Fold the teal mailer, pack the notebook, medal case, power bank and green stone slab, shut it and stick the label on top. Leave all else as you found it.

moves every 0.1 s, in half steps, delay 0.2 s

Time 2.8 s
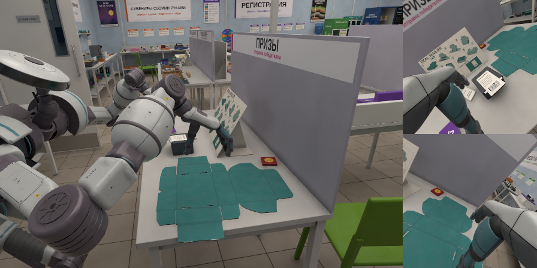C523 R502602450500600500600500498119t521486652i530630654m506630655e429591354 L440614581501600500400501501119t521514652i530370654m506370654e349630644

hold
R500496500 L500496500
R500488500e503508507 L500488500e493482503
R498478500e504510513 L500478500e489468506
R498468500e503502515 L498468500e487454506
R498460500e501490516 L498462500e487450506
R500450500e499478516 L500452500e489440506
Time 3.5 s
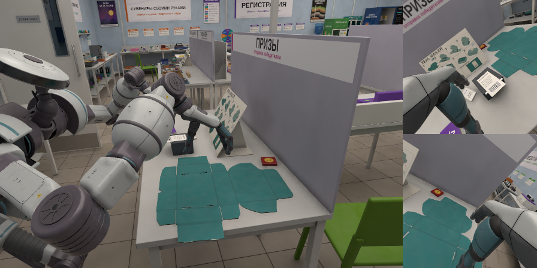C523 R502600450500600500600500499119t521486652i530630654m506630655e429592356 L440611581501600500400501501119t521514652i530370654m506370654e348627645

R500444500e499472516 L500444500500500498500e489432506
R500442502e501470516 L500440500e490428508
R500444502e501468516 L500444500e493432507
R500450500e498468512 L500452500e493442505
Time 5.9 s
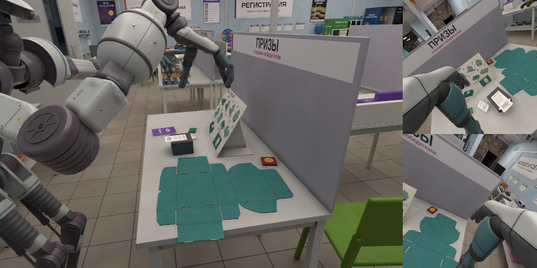C523 R502540450500600500600500499119t521486652i530630654m506630655e425550370 L440552581502600500400502501119t521514652i530370654m506370654e338554649

R502504500500500502500e498508512 L502500500500500502500
Re502510509
hold
hold
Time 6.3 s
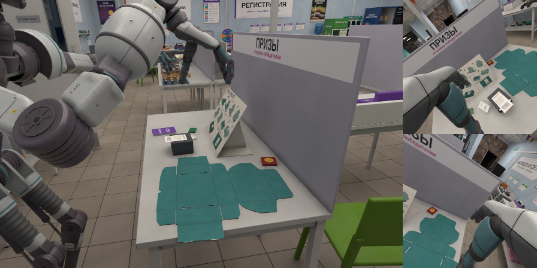C523 R502540450500600500600500499119t521486652i530630654m506630655e424550372 L440551581501600500400501501119t521514652i530370654m506370654e337550649

hold
hold
B499498501
B496495503
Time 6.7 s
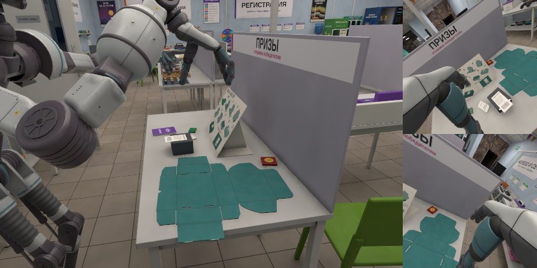C523 R502540450499600500600501499119t521486652i530630654m506630655e424551372 L440551581501600500400501501119t521514652i530370654m506370654e337549649

R500498498 B491489505
B487483508
B483477510
B479472513
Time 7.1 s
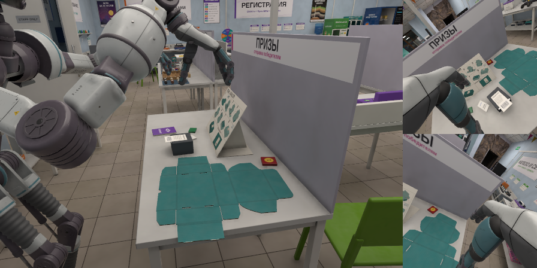C523 R501540450499600500600501500119t521486652i530630654m506630655e422551370 L438551580500600499400500500119t521513652i530370654m506370654e332549646

B476468515
B474465516
B472462517
B471461518
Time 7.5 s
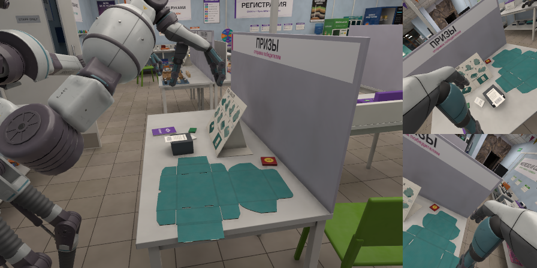C523 R493539445500600500600500503119t521486652i530630654m506630655e417550362 L425551573501600500400501497119t521514652i530370654m506370654e316549635

B471460519
B471461518
B472462518
B473464517
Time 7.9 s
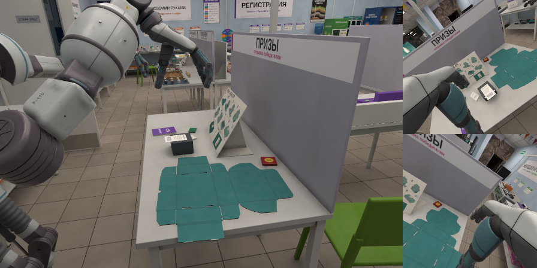C523 R482539439500600500600500508119t521486652i530630654m506630655e412550352 L408551563501600500400501491119t521514652i530370654m506370654e296550619

B476467515
B479471513
B482476511
B486481509
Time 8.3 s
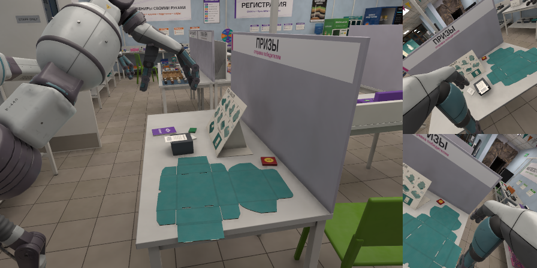C523 R474539433500600500599500512119t521486652i530630654m506630655e408550345 L395551554501600500401501487119t521514652i530370654m506370654e283550608

B490487506
B494493503
hold
hold
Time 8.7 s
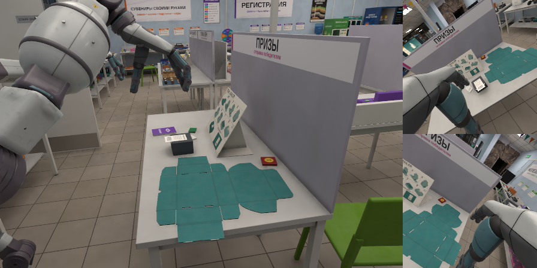C523 R469539429500600500599500515119t521486652i530630654m506630655e405550340 L387550548501600500401501485119t521514652i530370654m506370654e274549599

hold
hold
hold
hold
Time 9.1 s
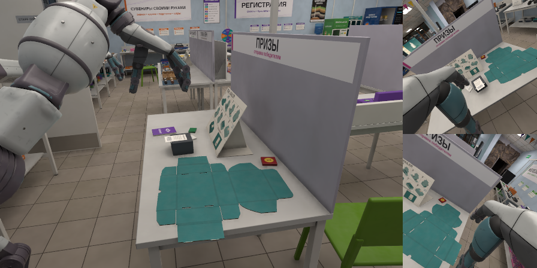C523 R469539429500600500599500515119t521486652i530630654m506630655e405550339 L387551548501600500401501485119t521514652i530370654m506370654e273549598

Rt501487495i502507497m500515496
Rt502479491i503506498
Rt503481491i502506498m501514496
Rt502487493i501506498m501514495
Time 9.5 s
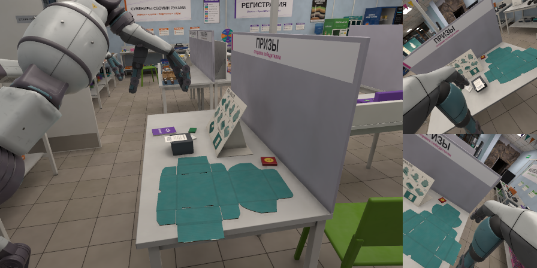C523 R469539429500600500599500515119t522483651i530631653m506634654e405550339 L386551548501600500401501485119t521514652i530370654m506370654e273549598

Ri501506497m500514494
Rt500497498i501506497m500514493
R500500500m500511494
Rm500508496
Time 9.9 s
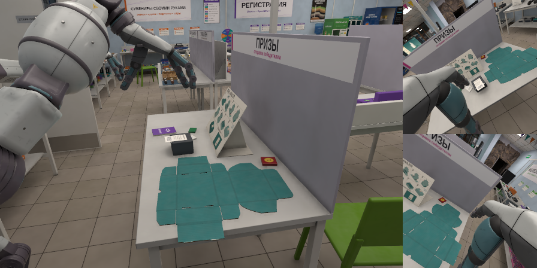C523 R469539429500600500599500515119t524463641i533637651m506657646e405550339 L386551548501600500401501485119t521514652i530370654m506370654e273549598

Ri500506497m500505498
Ri500506497m500504499
Ri500506497m500504499
Ri501506497m500504498
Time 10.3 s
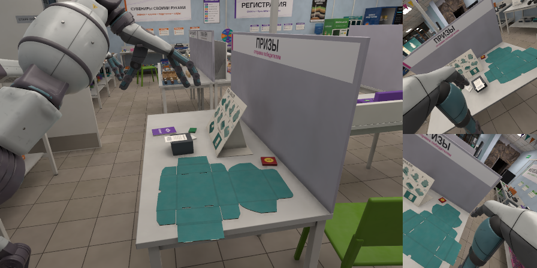C523 R469539429500600500599500515119t524462640i533641649m506668641e405550339 L386551548501600500401501485119t521514652i530370654m506370654e273549598

Ri501506497m500504498
R504522509500490500500i501506497m500504498 L514520492t500497501i500503501m500503500
R514562523498474500500i500506496m500504498 L537552479t500494501i500507501m500507500e511484504
R524598535498462500500i500505496m500504498 L556582466t500491501i500509501m500510500e535508499
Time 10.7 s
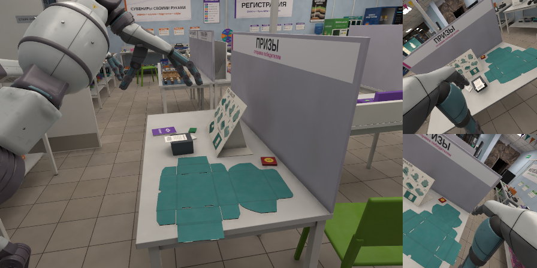C523 R469539429500600500599500515119t524462640i534647646m506674638e405551339 L386551548501600500401501485119t521513652i530370654m506370654e273549598

R529614540498456500500i500507495m500504498 L565596458t500490500i500509500m500511500e560558487
R530616543500452500500i501510493m500504497 L565600452t500490500i500509500m500510500
R528620544500452500500i501511492 L559602446t500490500i500510500m500510500
R526616544500452500500i501509493 L552598443t500495501i500502500m500502500
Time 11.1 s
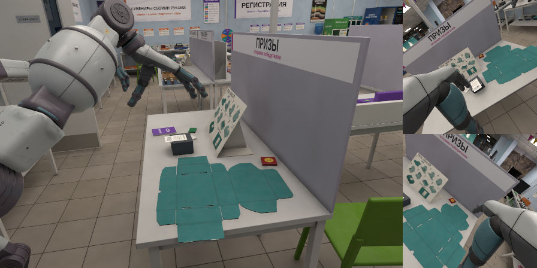C523 R473558436500600498591501541119t524462640i534656640m506679635e402561339 L397567541500600500401500485099t522502653i530383655m506382654e283557596

R524616543498452500500 L547598438t500499500m500501500
R524616543500452500500 L542600433t500498500i500501500m500503500
R526616544500452500500i500502498 L539600428501500496500i500503500
R528618544500452500500 L533598425502500492500t500497500i500503500m500503500
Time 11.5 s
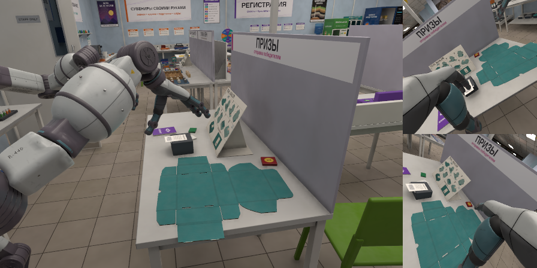C523 R478578444500600496575502566119t524462640i535666632m506681634e400569342 L407584531500600500401500485088t522495654i530387655m506387654e293571591

R526618546500452498500i500502498e501528547 L524596421503500482500t500497500i500501500
R526618546500452498500i500503497 L514596419503500474500t500488500i500507500m500504500
R524614543498452498500 L504596415504500468500t499500500i500501500m500501500
R524614543498452500500 L496594416505500466500t500503500i500500499
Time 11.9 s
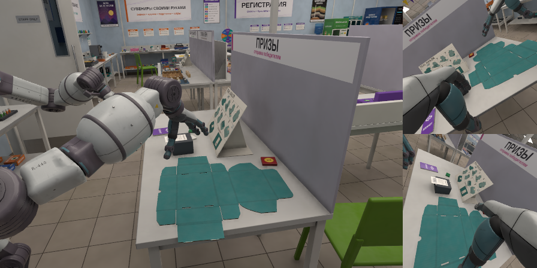C523 R484605454501600496545503589119t524462640i535667631m506681634e400577353 L415606515507600501402508484080t522492654i530390655m506391654e298592579

R526616544498454500500 L488594414505500464500i500498500
R526614544498454498500 L478594414505500462500m500499500e433582436
R524604541498458498500 L468592414505500462500
R520584532498464498500 L457588418508502461500
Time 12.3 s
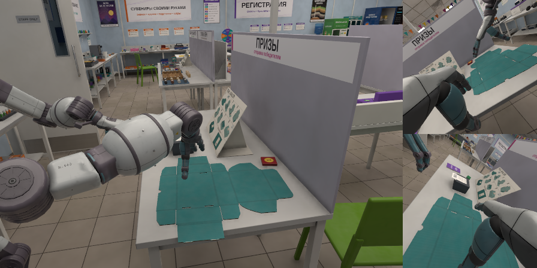C523 R489628462502600495513504599119t524462640i535667631m506681634e401579372 L415625498530595505406530485079t522492654i530392655m506392654e288609567

R511548518498480498500 L444582420508502459500
L435576418506500458500e384560414
L430570411506500460500e390554407
R499498496500500500500 L436558412505500462500e407542412
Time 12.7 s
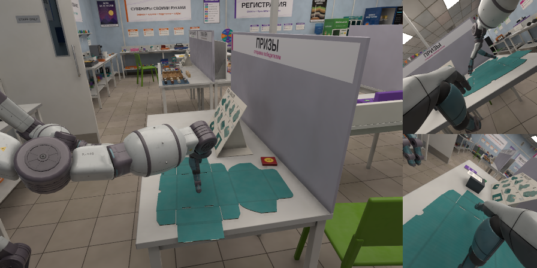C523 R492643468503600496493505600119t524462640i535667631m506681634e402576387 L409640484551586508415552487080t522492654i530392655m506392654e274620555

L458538443505500476500e442526442
R502500502 Le478508479
hold
hold
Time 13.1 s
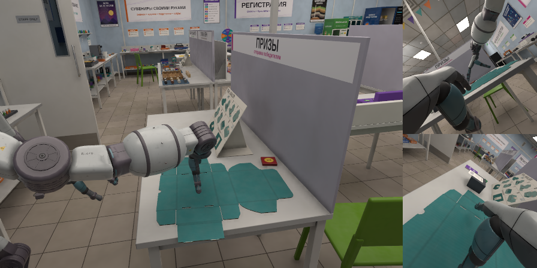C523 R492642467504600495493505600119t524462640i535668631m506681634e402576387 L398650468570571511430571489080t522492654i530392655m506392654e256629539

hold
hold
R500536498
R500572498 L500500500
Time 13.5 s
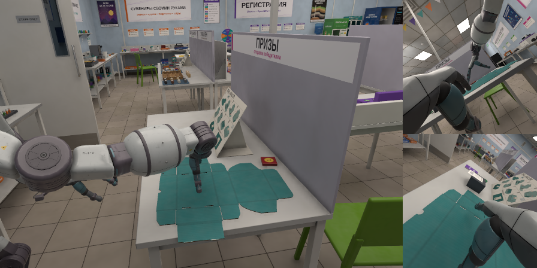C523 R492643468504600495493505600119t524462640i535668630m506681634e402576387 L398651468570571512430571489080t522492654i530392655m506392654e256629539

R498576500
R500544502
R500526500
R496526499
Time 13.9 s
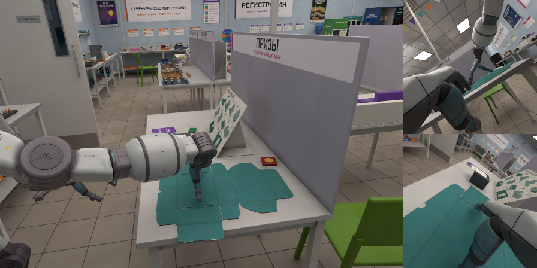C523 R492654467503600495493505600119t524462640i535668630m506681634e400578392 L398651468570571512430571489080t522492654i530392655m506392654e256629539

R494518499
R485514495t500501501m500499502
R464514485498498500500m501498503e488540435
R443514477498496500500t505501501i501505495m504496505e480554406
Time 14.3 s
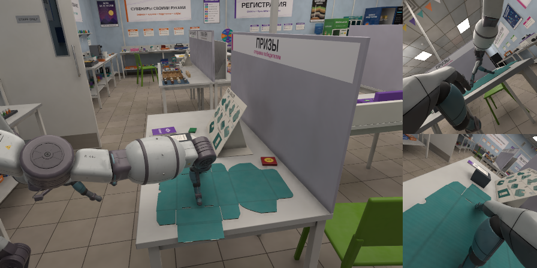C523 R491656467504600496493505600119t522461640i535668630m505682632e400579391 L398650468570571512430571489080t522492654i530392655m506392654e256629539

R428514472500496502500t507501501i502505495m506493507e473558401
R424514471500496502500t507501501i502504495m509491508e471554411
R424514471499494504500t503501501i500499501m510493506e471546419
R426514471e470538427
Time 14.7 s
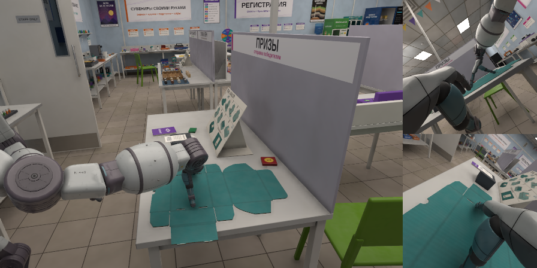C523 R481656464505600496491505600119t522462640i536672626m505684633e395589373 L398651468570571511430571489080t522492654i530392655m506392654e256629539

R426514471497494504500e470534433
R428514472t505500501i500499501m496498501e470528437
R426514471497496504500t508500500m492500499e469526439
R426514471499496504500t510500501m491499500e469524441
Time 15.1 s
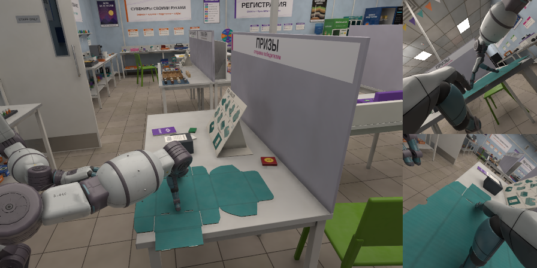C523 R469656460505600496489505599119t521462640i536670628m510683633e391595362 L398650468570571511430571489080t522492654i530392655m506392654e256629539

R426514473500496502500t511500500i500501498m495495503
R428514474500496502500t506501501i500504496m502493506
R426514473501496504500t504501501m510491508
R430514472499496504500
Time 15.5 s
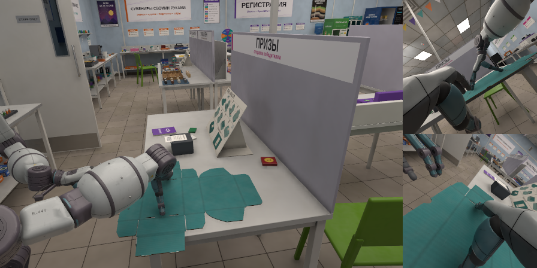C523 R455656455506600495486506599119t524462640i535669629m499683631e385599350 L398651468570571511430571489080t522492654i530392655m506392654e256629539

R453514481t498501501i500497503m511497504
R478514489t497502501m511495505
Rt498502501m510495505
Ri500498502m506495506
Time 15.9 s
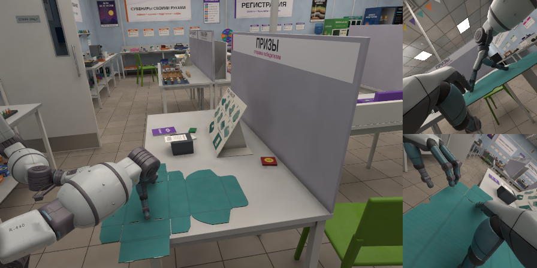C523 R443656450506600496484505599119t524461640i535672627m506683632e379602340 L398650468570571511430571489080t522492654i530392655m506392654e256629539

Rt499502501m501494506
Rt500501501m496492508 L518498503
R496514499498496502500 L547492509
L567484513
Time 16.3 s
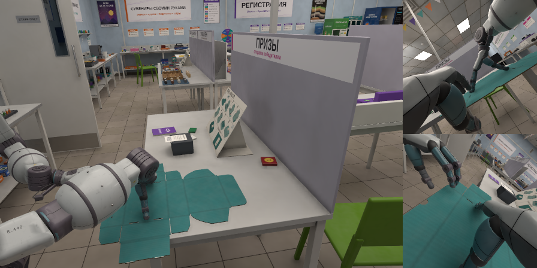C523 R443656450505600497485504599119t521462640i535668630m510683633e379602340 L398650468570571512430571489080t522492654i530392655m506392654e257629539

L569476513e557508501
L551464510e548502505
L529450506e533498509
L518442503e527498507
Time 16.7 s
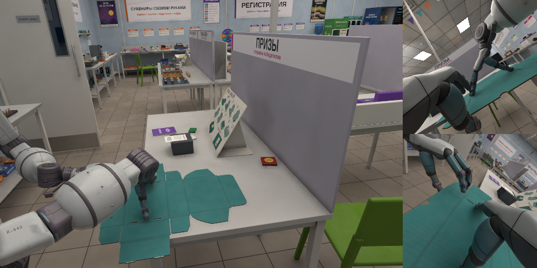C523 R442656450505600497483504599119t522461639i535668631m507682634e379602340 L408647470570571512430571489080t522492654i530392655m506392654e264631538

L520442502t500495500e531498508
R498516498 L530444504t500494500e538498505
L540450506t500493500e544498503
L547460507t501492500e549500501
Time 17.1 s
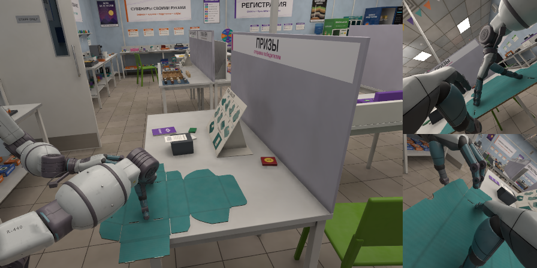C523 R442656450505600497483504599119t521461639i535668631m506682634e379602340 L413637471570571512430571489085t521497653i530392655m506392654e270630540

L555470511t501490500e553500500
L559482512t501489500e551500498
L561496510e548500495
L559510510t501489501e542500492
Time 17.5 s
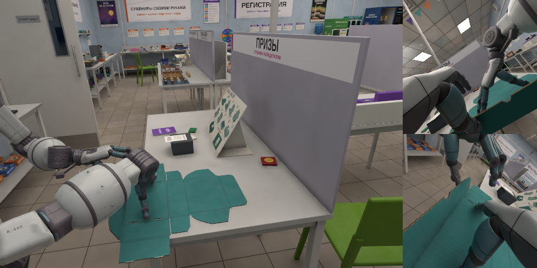C523 R443656450505600497483504599119t522461639i535668631m505682634e379602340 L423628472570571512430571489084t521496653i530392655m506392654e282630540

L555518509e534502490
L541520508t501490501e524502492
L524514505t501492500e511502496
L502498500t501494500
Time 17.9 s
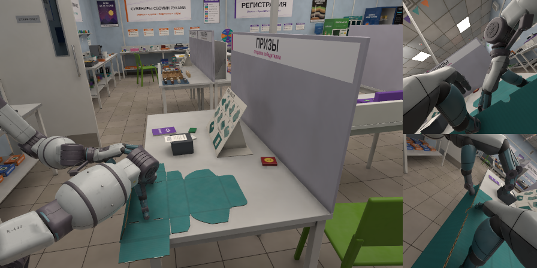C523 R443656450505600497484504599119t521461640i535668631m505682634e379602340 L434630474569571512430570489079t521491653i530392655m506392654e289630539

L484478497t501496500
L478456496498498508500t501498500e510492512
L487438495495498524500t501500500e550482516
L497442495494500529500t500501500
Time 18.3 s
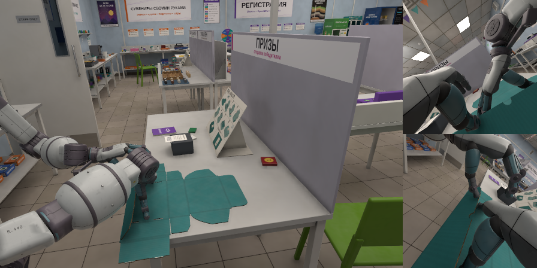C523 R443656450505600497484504599119t522461640i535668631m505682634e379602340 L434628474570571511430571489075t522487653i530392655m506392654e289630539

L499470496t499504500
L498496498500500508500t499505500
Lt499504500
hold
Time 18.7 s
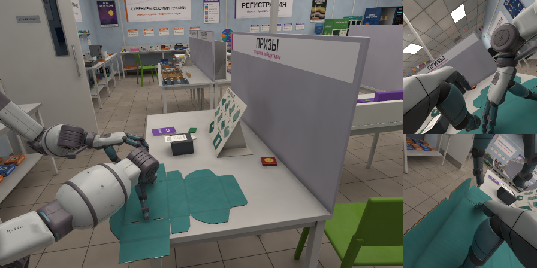C523 R443656450505600497484504599119t522461640i535668631m505682634e379602340 L431618473558581509420559487077t522489653i530392655m506392654e298627542

hold
Lt500501500
hold
L504502501
hold
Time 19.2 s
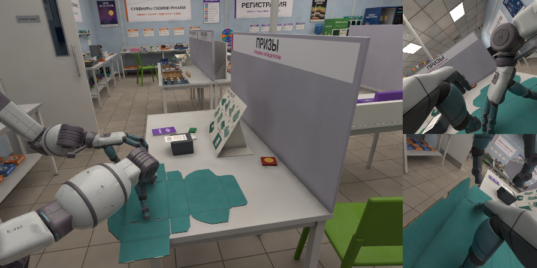C523 R443656450505600497484504599119t521461640i535668631m505682634e379602340 L431618473558581510420559487080t521492653i530392655m506392654e299627541

hold
L502502500
hold
R499510496t500527513i498485512m501474515 Lt500499500m500502500
R502480490497502504500t500530514i495457524m501443521 Lt500496500i500503500m500505500
R511452478498510510500t500532513i495457521m501442519 L502502500500502500500m500505500
